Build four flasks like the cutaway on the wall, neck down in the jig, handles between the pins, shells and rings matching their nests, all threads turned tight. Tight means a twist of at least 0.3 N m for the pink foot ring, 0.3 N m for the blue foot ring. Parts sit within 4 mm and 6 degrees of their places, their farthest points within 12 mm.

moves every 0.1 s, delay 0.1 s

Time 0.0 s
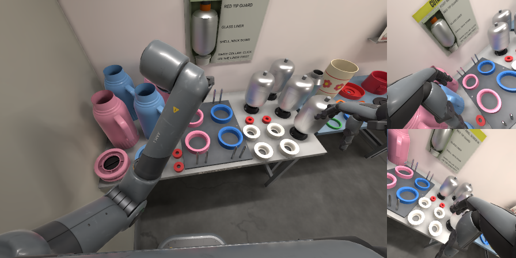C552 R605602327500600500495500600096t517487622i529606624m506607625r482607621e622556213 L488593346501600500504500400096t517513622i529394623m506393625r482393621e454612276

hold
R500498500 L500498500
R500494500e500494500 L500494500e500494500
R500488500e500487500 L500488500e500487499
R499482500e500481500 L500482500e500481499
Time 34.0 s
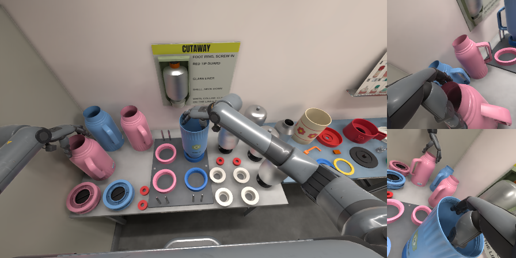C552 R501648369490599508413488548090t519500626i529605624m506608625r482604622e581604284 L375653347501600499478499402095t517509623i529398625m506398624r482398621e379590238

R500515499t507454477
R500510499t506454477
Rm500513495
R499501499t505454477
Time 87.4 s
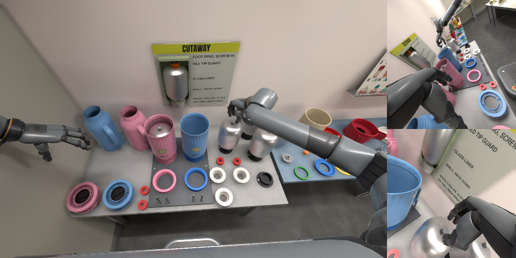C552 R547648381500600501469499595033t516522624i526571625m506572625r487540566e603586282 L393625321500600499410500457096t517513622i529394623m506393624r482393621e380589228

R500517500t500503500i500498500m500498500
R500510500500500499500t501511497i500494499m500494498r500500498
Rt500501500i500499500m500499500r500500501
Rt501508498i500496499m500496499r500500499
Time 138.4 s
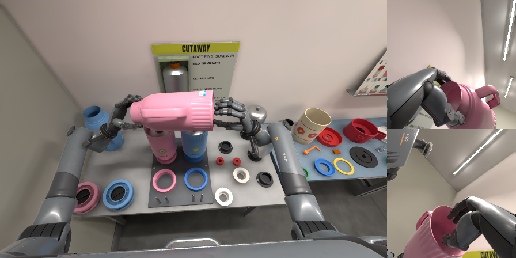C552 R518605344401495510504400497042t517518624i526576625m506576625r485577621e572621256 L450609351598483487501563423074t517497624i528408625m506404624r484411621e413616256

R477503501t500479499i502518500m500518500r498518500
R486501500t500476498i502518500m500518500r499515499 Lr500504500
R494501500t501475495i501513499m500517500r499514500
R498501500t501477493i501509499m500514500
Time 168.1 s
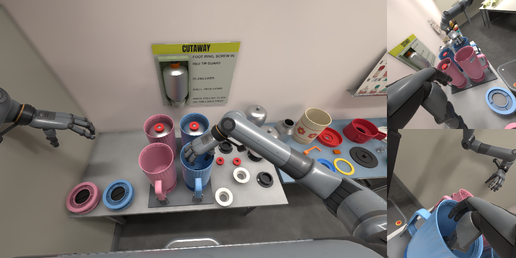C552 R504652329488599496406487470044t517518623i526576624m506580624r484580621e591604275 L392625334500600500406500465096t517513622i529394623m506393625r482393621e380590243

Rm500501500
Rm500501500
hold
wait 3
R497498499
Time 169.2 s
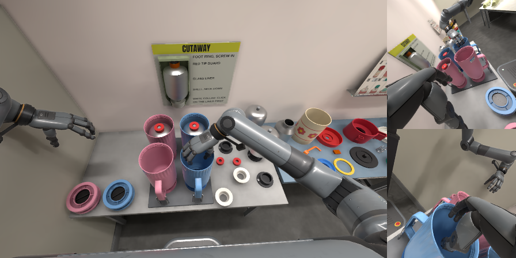C552 R503648328488599497406487470050t517514623i527580624m506580624r484580621e591604275 L392625334500600500406500465096t517513622i529394623m506393625r482393621e381590243

R500465499
R500470499
R500479500
R500490500
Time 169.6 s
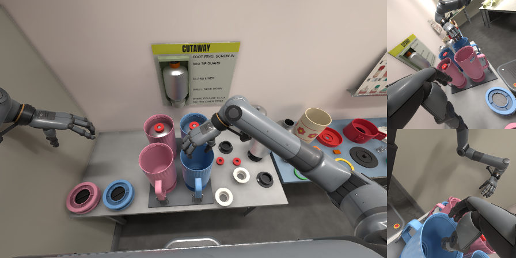C552 R503634328488599497406487470050t517514623i527580624m506580624r484580621e593601278 L392625334500600500406500465096t517513622i529394623m506393625r482393621e380590243

R500497500
hold
R500500500
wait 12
Rt500499500i500501500
Rt500494501i501507502m500504501r500495499
Rt500485501i501514502m500512501r502478490
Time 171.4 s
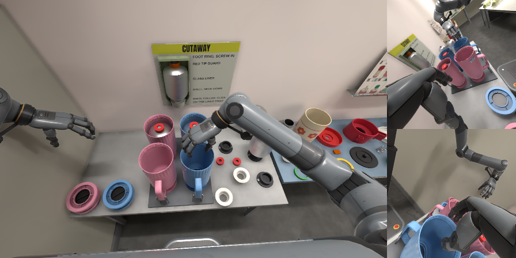C552 R503633328488599496406487470050t516513623i527580624m506580624r484580621e593600278 L392625334500600500406500465096t517513622i529394623m506393625r482393621e380590243

Rt500478499i502522499m500521500r503465471
Rt501479497i502516498m500522499r502466456
Ri501512497m500516499r501481458
Rr500494477
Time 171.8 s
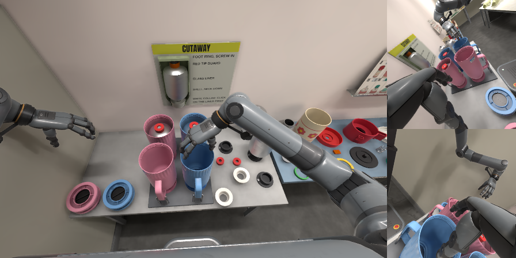C552 R503633328488599496406487470095t517491623i529602624m506602625r487542585e593600278 L392625334500600500406500465096t517513622i529394623m506393625r482393621e380590243

Rt500498500r500499492
Rr500500495
Rt500505502i500497501m500499500
R507501503500503500500t500514502i499489502m500493500
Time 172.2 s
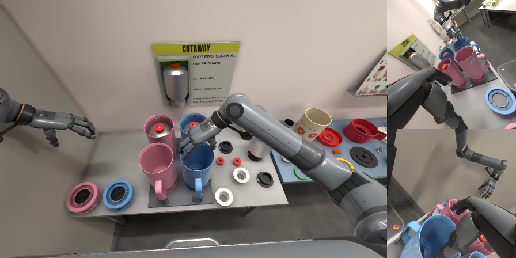C552 R503633328488599496406487470096t517487622i529606623m506607625r487540569e593600278 L392625334500600500406500465096t517513622i529394623m506393625r482393621e380590243

R516502508500506499500t500511501i498484501m500488500
R528504513500509499500t500510500i499487500m500488500
R537506517500512498500t500510500i499489500m500488500
R543507520500515498500t499513500i499489500m500488500
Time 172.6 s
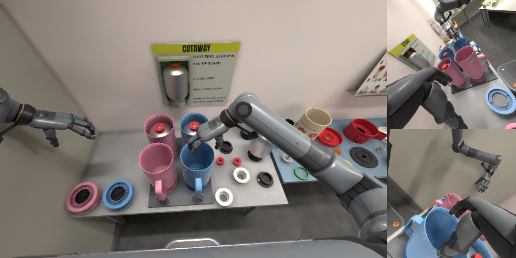C552 R512634332489599498403488480075t517500623i527590624m506595625r487540567e597599276 L393625334500600500407500465096t517513622i529394623m506393625r482393621e381590243

R546507521499516498500t499513500i499487500m500488500
R546508521499516498500t500511500i499489500m500488500
R546508522500516498500t500510500i500495500m500488500
R546508522500516498500t500508500i500495500m500493500
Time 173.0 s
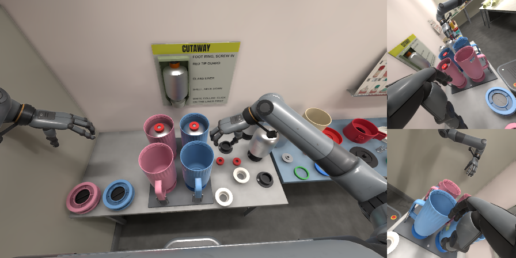C552 R531638341491600499400491504047t517515624i526576625m506580625r487540567e604596268 L392625334500600500407500465096t517513622i529394623m506393625r482393621e380590243

R546507522500516497500t500502500m500495500
R546507522500516497500t500502500m500497500
R547507521500516497500t500503499i500498499m500497499
R546507522500515498500t500499500i500499500m500499500
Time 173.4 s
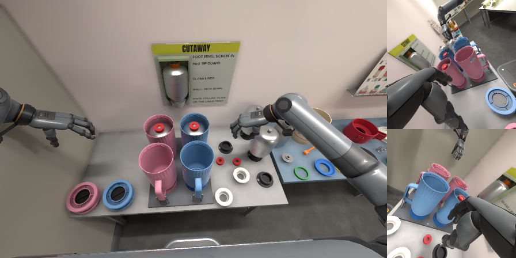C552 R552641351494600500404494528037t517520624i526573625m506573625r487540567e609594264 L392625334500600500407500465096t517513622i529394623m506393625r482393621e380590243

R546508522500516498500t500503500i500498500m500498500
R546508522500516498500t501509499i500495500m500495499r500501498
R545508521500516497500t500501500i500501500m500500501r500501500
R542506521500515497500m500501500
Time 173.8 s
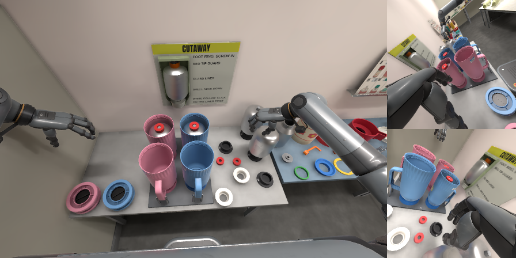C552 R572644361497600501413497550028t517525623i526569624m506570624r487540566e610592263 L392625334500600500407500465096t517513622i529394623m506393625r482393621e380590243

R538506518500513498500r500500501
R530504514500510499500m500501500
R522503510500508499500
R512502506
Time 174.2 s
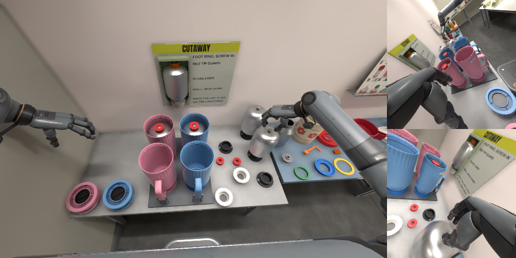C552 R587646368499600500424499565034t517522623i526572624m506572625r487541566e610591265 L392625334500600500407500465096t517513622i529394623m506393625r482393621e380590243

R504500502500501499500
hold
R500500500
hold
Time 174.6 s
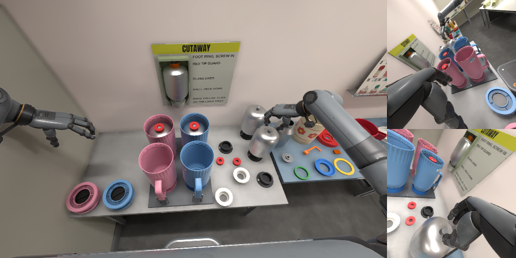C552 R589647369500600500425499566034t517522623i526572624m506572625r487541566e610591266 L392625334500600500406500465096t517513622i529394623m506393625r482393621e380590243

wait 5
R500501500t500501500m500499500
R500510499t500505500i500496500m500495500
R500519499501501500500
R500521499i500496500
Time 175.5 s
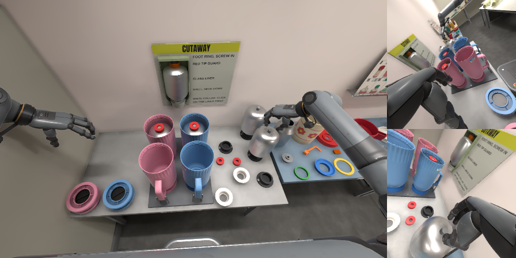C552 R589648369500600500425499566032t517523623i526572624m506571625r487541566e609591266 L392625334500600500406500465096t517513622i529394623m506393625r482393621e380590243

R500517499t500503500i500499500
R500509500t501509498i500496499m500495498r500500498
Rt500501500i500499500m500499500r500499500
Rt500498500m500501500r500500501
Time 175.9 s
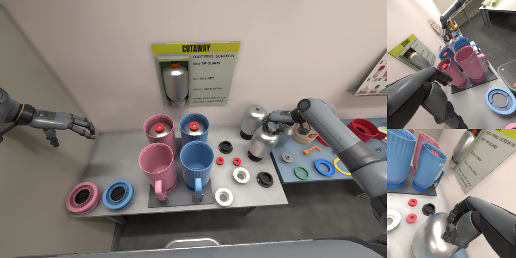C552 R589656368499600501426499567022t517528623i525568624m506566624r487541566e607594266 L392625334500600500407500465096t517513622i529394623m506393625r482393621e380590243

hold
hold
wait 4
Rt500504500i500496500m500496500
Rm500495500
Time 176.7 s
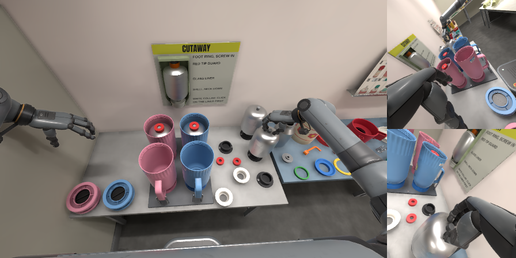C552 R589655369500600501426499567024t517527623i525567624m506567624r487541567e607594266 L392625334500600500406500465096t517513622i529394623m506393625r482393621e380590243

Ri500496500
Rt500503500i500495500m500495500
Rt500503500m500495500
Rt500503500i500495500m500495500
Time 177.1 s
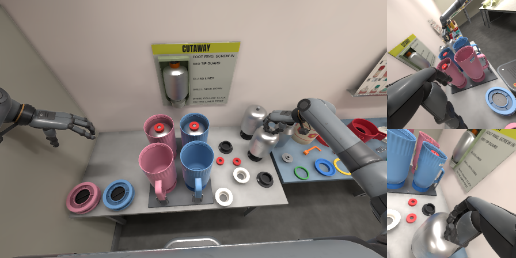C552 R589655369500600501426499567014t517531623i525562625m506561625r487541567e607594266 L392625334500600500406500465096t517513622i529394623m506393625r482393621e380590243

Rt500503500i500495500m500495500
Rt500499500i500495500m500501500
Rt501507498i500497499m500497498r500500499
Rt502517494i500494497m500493496r500500497
Rt502521492i499492496m500490495
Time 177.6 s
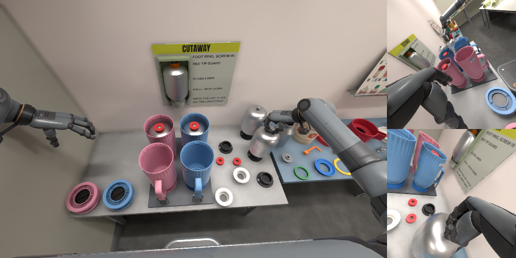C552 R589655369500600501426499567010t517531624i524558625m506559625r487541567e607594266 L392625334500600500406500465096t517513622i529394623m506393625r482393621e380590243

Rt502517495i499492497m500492497r500500497
R500496499m500492497r500500497
R500486499t502516495r500500497
R500475500500499500500t502517494i499490497m500491496r500500497
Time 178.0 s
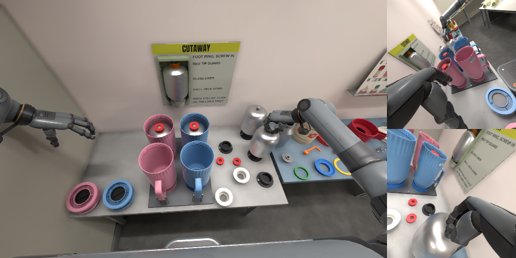C552 R589655368500600501426499567007t517534623i525559625m506558624r487541563e607594266 L392625334500600500406500465096t517513622i529394623m506393625r482393621e380590243

R498466499500497500500t502520493i499489496m500489495r500500497
R493465493500494500500t502522491i499488495m500488494
R486470484500490500500t503523491i499487495r500501497
R478479474500487500500
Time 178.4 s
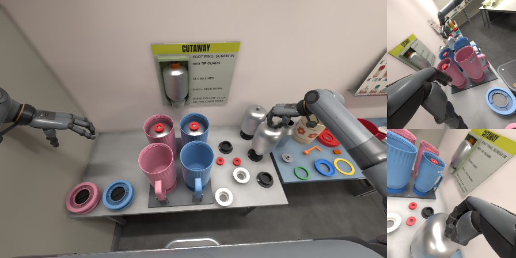C552 R588643367500600501423499563007t517535623i525558625m506557624r487541560e611590264 L392625334500600500406500465096t517513622i529394623m506393625r482393621e380590243

R470489466500485500500i499488495r500501498
R466497461499485500500
R466503461499484500500e506498482
R468506463500485500500e505498485
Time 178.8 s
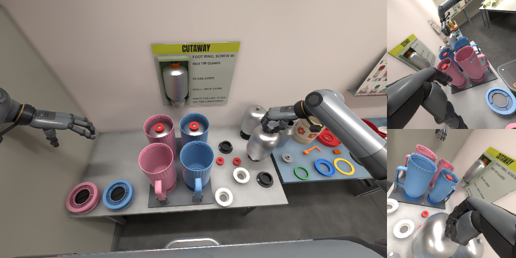C552 R576638353500600501411500546007t517535623i525558624m506557624r487542557e614588257 L392625334500600500406500465096t517513622i529394623m506393625r482393621e380590243

R471508467499486501500
R475508472499488501500
R481506479500491500500
R487503486500494500500
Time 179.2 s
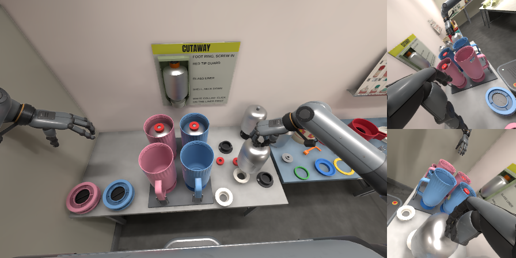C552 R564642339500600501404500526007t517535623i525558624m506557624r487542557e616588251 L392625334500600500406500465096t517513622i529394623m506393625r482393621e380590243

R493501492
R497500496
hold
R499499499500499500500
